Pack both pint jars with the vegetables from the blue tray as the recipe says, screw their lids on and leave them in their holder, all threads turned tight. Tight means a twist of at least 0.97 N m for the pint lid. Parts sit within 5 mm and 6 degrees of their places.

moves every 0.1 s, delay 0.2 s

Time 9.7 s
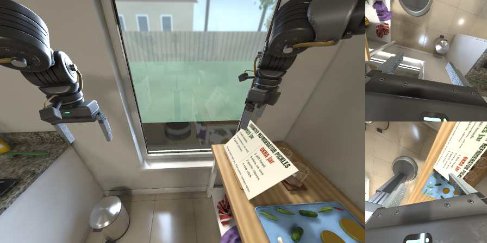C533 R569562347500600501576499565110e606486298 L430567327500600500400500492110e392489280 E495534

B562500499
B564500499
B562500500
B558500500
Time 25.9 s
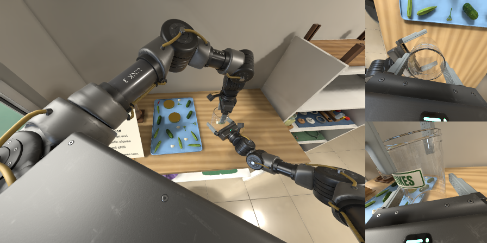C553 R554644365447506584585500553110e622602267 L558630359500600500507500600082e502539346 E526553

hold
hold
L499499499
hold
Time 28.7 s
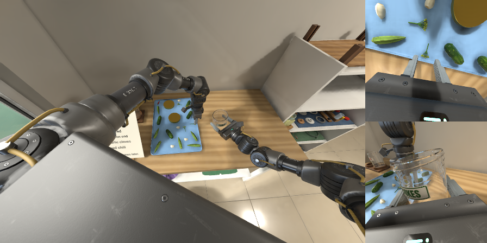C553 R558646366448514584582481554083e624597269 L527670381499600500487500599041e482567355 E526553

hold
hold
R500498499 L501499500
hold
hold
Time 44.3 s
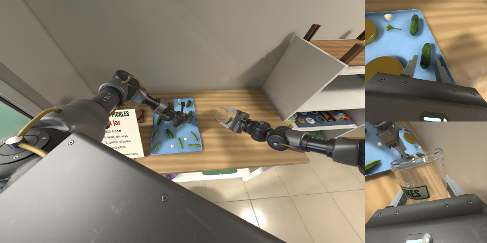C553 R568640368452542577536429561083e632571277 L517673395533565568590500456042e445583356 E526553

hold
hold
hold
hold
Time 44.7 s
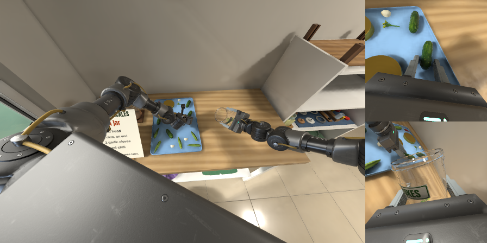C553 R567640368452542577536430561083e631571277 L517676395533564569590501456030e445585355 E526553

hold
L500497500
L500485500
L501471499499501500500
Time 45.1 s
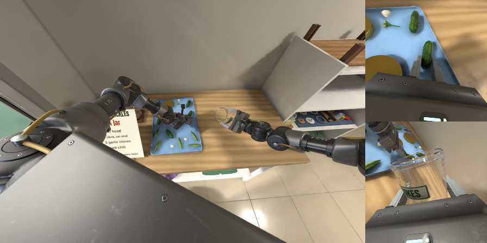C553 R568640368452542577536430561083e631571277 L517676395533564569590500456024e445585355 E526553

L503458494497503500500
L505452489494505501500
L510451478489510503500e488464508
L515451469484514505500e498457509
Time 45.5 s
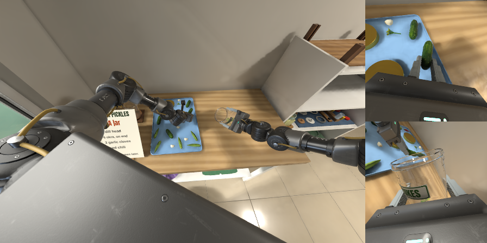C553 R568640368452542577536430561083e631571277 L518666394535565567589500455024e440578357 E526553

L518453462481517506500e506452509
L519455458479518508500e513453508
L519457456478518509500e520456505
L519456456478517510500
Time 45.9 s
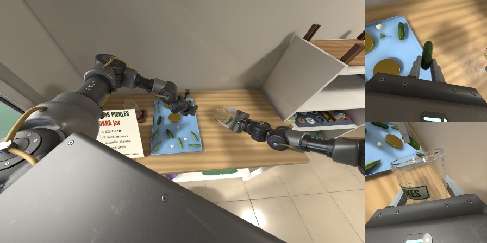C553 R568640368452542577536429561083e631571277 L523646383541578547580494440024e438562361 E526553

L519457457479517510500
L520457457479517511500
L522463460481515511500
L523472467484512510500
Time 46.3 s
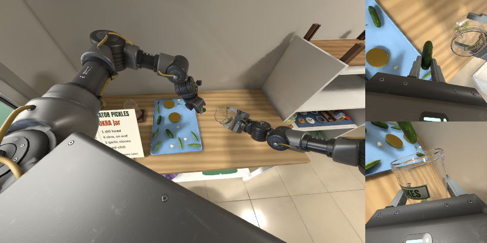C553 R568640368452542577536429561083e631571277 L532626364536593507562481424024e450542362 E526553

L522490482490508506500
L519504496495504503500
L510508501
L503504501
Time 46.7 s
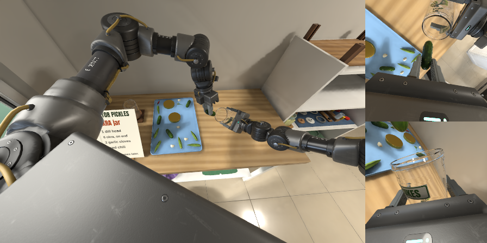C553 R567640368452542577536429561083e631571277 L540618353525596485554473420024e464537360 E526553

hold
hold
hold
hold
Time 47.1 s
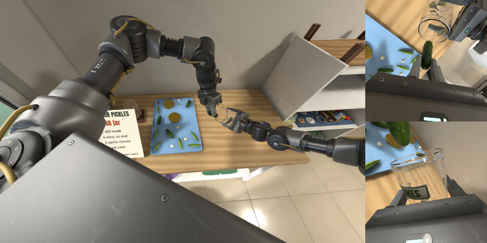C553 R568640368452542577536430561083e631571276 L543620354524596484553473420024e466538360 E526553

L508505503499501498500
L515511506498503497500
L518516506
L518517506500501499500
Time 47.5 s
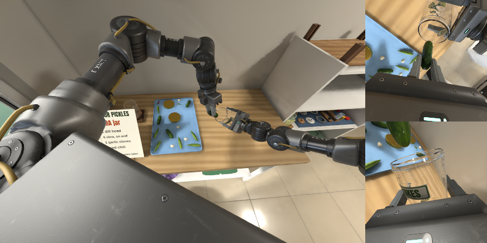C553 R567640368452542577536429561083e631571277 L544620354525595483553472420024e466539360 E526553

L518516505
L517515505
L515514506
L513512505501500500510
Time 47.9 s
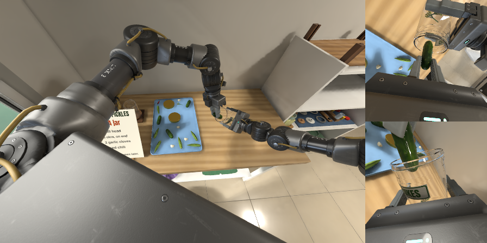C553 R567640368452542577536430561083e631571277 L551627357526595481550470419024e474544359 E526553

L508507503500500500506
hold
hold
hold
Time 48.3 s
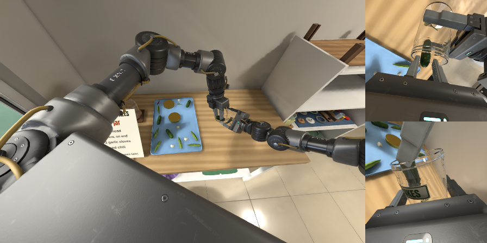C553 R567640368452542577536430561083e631571277 L556632359526595481550470419034e481547357 E526553

hold
hold
hold
hold
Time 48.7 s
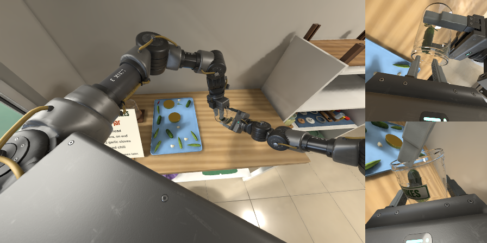C553 R568640368452542577536429561083e631571277 L557632359526595481550470419030e481547357 E526553

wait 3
L499500499
L498500499
hold
hold
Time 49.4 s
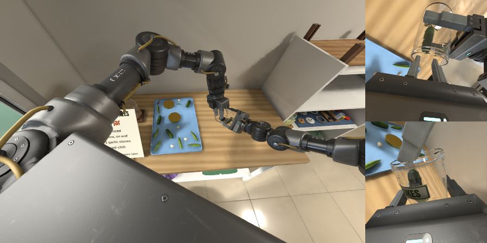C553 R567640368452542577536430561083e631571277 L556632359526595481550470419030e481547357 E526553

hold
L491488501501499499500
L481478504502498498500
L471485520507494496500e458488511
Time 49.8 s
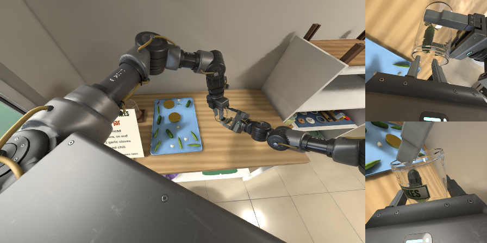C553 R567640368452542577536430561083e631571277 L556632358526595481550470419030e480547357 E526553

L466503536512489493500e451499510
L466517549515485491500e448512509
L468526555517483491512
L469528557519481492500
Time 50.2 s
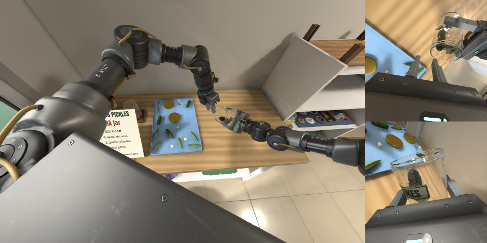C553 R568640368452542577536429561083e631570277 L544628369535594496557476421030e465543361 E526553

L469530555520481493500
L469529555520480493500
L469529556520480494500
L468530557520479495500
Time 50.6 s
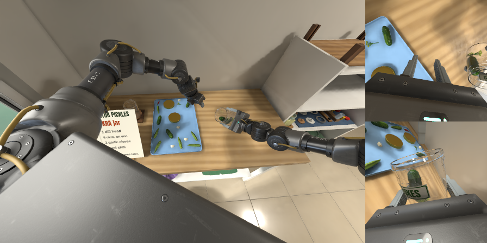C553 R567641368452542577536430561083e631571277 L532640392541586530574488434042e448554362 E526553

L469531555520480496500
L475533546517483497500e505533494
L481535534514487498500e511533493
L490534519509492499500e514529493
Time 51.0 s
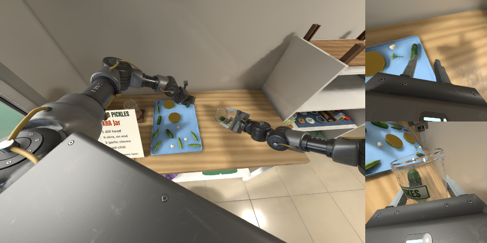C553 R568640368452542577536430561083e631571277 L519653415533571562589497455042e442567360 E526553

L497529506e513523494
L500518500e508512496
hold
hold
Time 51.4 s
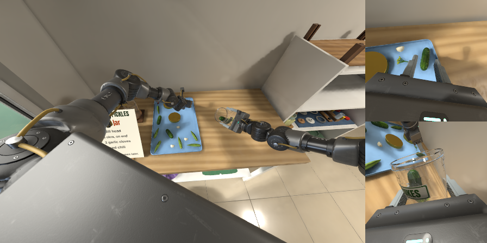C553 R567640368452542577536430561083e631571277 L515665422528564572593500464042e447578358 E526553

hold
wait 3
L501500500
hold
L501500500
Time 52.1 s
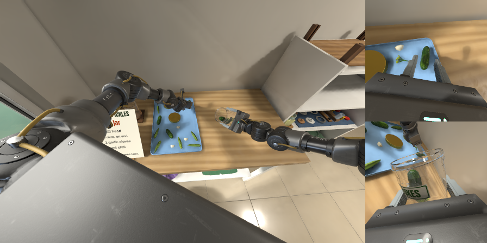C553 R567640368452542577536430561083e631571277 L515666422528564572593500464042e448580357 E526553

hold
L500499500
hold
L500504501
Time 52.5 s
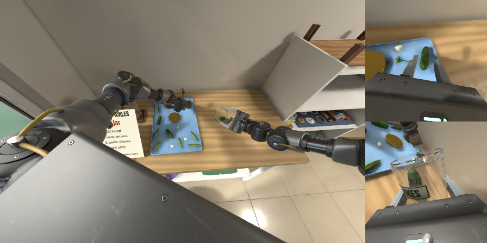C553 R567640368452542577536430561083e631571277 L516667422528564572593500464042e448580357 E526553

L500514502500499500500
L501520503500498500500
L501520503
L501515503
L500509501
